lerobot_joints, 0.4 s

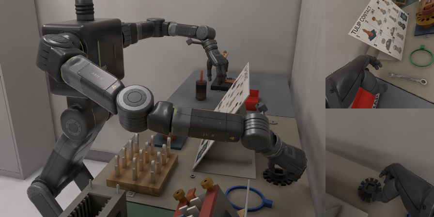R joints 68 20 -59 33 89 -46 1, 700 -165 945, -5 49 -87, 100 9 0, 34, tips 15 13 125, 15 81 125, 6 44 74, -10 40 67, -21 39 59. L joints 92 84 -94 109 105 -54 -25, 413 353 1051, -1 0 -100, -70 71 0, 56, tips 15 -12 124, 24 -82 126, 7 -82 126, -10 -40 66, -21 -39 59. Torso joints 377. Base. Camera 602 -1000 1430, -29 89 -36, 95 30 -1
{"right_j1.pos": 67.9, "right_j2.pos": 19.6, "right_j3.pos": -59.4, "right_j4.pos": 33.3, "right_j5.pos": 89.0, "right_j6.pos": -46.0, "right_j7.pos": 1.4, "right_grip.pos": 35, "right_thumb_x.pos": 14.8, "right_thumb_y.pos": 13.1, "right_thumb_z.pos": 124.6, "right_index_x.pos": 15.2, "right_index_y.pos": 80.6, "right_index_z.pos": 125.4, "right_middle_x.pos": 6.0, "right_middle_y.pos": 43.6, "right_middle_z.pos": 74.1, "right_ring_x.pos": -9.8, "right_ring_y.pos": 40.2, "right_ring_z.pos": 66.6, "right_little_x.pos": -21.0, "right_little_y.pos": 39.0, "right_little_z.pos": 59.5, "left_j1.pos": 91.8, "left_j2.pos": 83.7, "left_j3.pos": -93.7, "left_j4.pos": 108.8, "left_j5.pos": 104.5, "left_j6.pos": -53.9, "left_j7.pos": -25.2, "left_grip.pos": 58, "left_thumb_x.pos": 14.8, "left_thumb_y.pos": -11.5, "left_thumb_z.pos": 124.5, "left_index_x.pos": 23.9, "left_index_y.pos": -82.3, "left_index_z.pos": 125.6, "left_middle_x.pos": 6.5, "left_middle_y.pos": -82.4, "left_middle_z.pos": 125.8, "left_ring_x.pos": -10.0, "left_ring_y.pos": -40.0, "left_ring_z.pos": 66.0, "left_little_x.pos": -21.5, "left_little_y.pos": -39.3, "left_little_z.pos": 59.4, "t1.pos": 376.9, "forward.pos": 0.0, "left.pos": 0.0, "turn_left.pos": 0.0}

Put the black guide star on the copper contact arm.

{"right_j1.pos": 68.3, "right_j2.pos": 18.4, "right_j3.pos": -59.4, "right_j4.pos": 32.2, "right_j5.pos": 88.4, "right_j6.pos": -45.3, "right_j7.pos": 2.1, "right_grip.pos": 36, "right_thumb_x.pos": 14.8, "right_thumb_y.pos": 13.0, "right_thumb_z.pos": 124.5, "right_index_x.pos": 15.2, "right_index_y.pos": 81.0, "right_index_z.pos": 125.4, "right_middle_x.pos": 5.9, "right_middle_y.pos": 43.6, "right_middle_z.pos": 74.0, "right_ring_x.pos": -9.9, "right_ring_y.pos": 40.0, "right_ring_z.pos": 66.9, "right_little_x.pos": -21.6, "right_little_y.pos": 39.1, "right_little_z.pos": 59.8, "left_j1.pos": 91.8, "left_j2.pos": 83.7, "left_j3.pos": -93.7, "left_j4.pos": 108.8, "left_j5.pos": 104.5, "left_j6.pos": -53.9, "left_j7.pos": -25.2, "left_grip.pos": 58, "left_thumb_x.pos": 14.9, "left_thumb_y.pos": -11.6, "left_thumb_z.pos": 124.4, "left_index_x.pos": 23.2, "left_index_y.pos": -82.7, "left_index_z.pos": 125.6, "left_middle_x.pos": 6.5, "left_middle_y.pos": -82.5, "left_middle_z.pos": 125.8, "left_ring_x.pos": -10.0, "left_ring_y.pos": -39.9, "left_ring_z.pos": 65.9, "left_little_x.pos": -21.3, "left_little_y.pos": -39.4, "left_little_z.pos": 59.4, "t1.pos": 376.9, "forward.pos": 0.1, "left.pos": 0.0, "turn_left.pos": 0.0}
